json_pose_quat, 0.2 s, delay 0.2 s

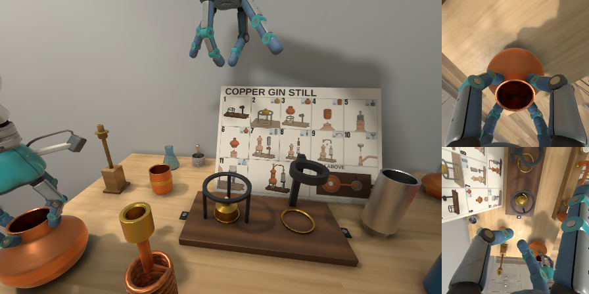R 500 -99 331, -1 0 -100, -51 86 0, 13, tips 0 -13 123, 95 0 110, 0 13 123, -96 0 109. L 442 227 96, 1 -1 -100, -16 -99 1, 49, tips 0 30 123, 31 0 123, 0 -32 123, -32 0 123. Base. Head -12 24. Camera 167 -19 322, 89 -19 -41, -21 -98 0
{"right": {"position": [0.500, -0.099, 0.331], "rotation": [0.004, 0.262, -0.965, 0.000], "gripper": 0.013, "thumb": [0.000, -0.013, 0.123], "index": [0.095, 0.000, 0.110], "middle": [0.000, 0.013, 0.123], "ring": [-0.096, 0.000, 0.109]}, "left": {"position": [0.442, 0.227, 0.096], "rotation": [0.004, 0.997, -0.080, 0.003], "gripper": 0.049, "thumb": [0.000, 0.030, 0.123], "index": [0.031, 0.000, 0.123], "middle": [0.000, -0.032, 0.123], "ring": [-0.032, 0.000, 0.123]}, "base": [0.000, 0.000, 0.000], "head": [-0.209, 0.420]}

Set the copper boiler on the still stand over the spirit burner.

{"right": {"gripper": 0.012, "index": [0.097, 0.000, 0.108]}, "left": {"position": [0.439, 0.223, 0.138], "gripper": 0.035, "thumb": [0.000, 0.014, 0.117], "index": [0.007, 0.000, 0.112], "middle": [0.000, -0.007, 0.112], "ring": [-0.007, 0.000, 0.112]}}
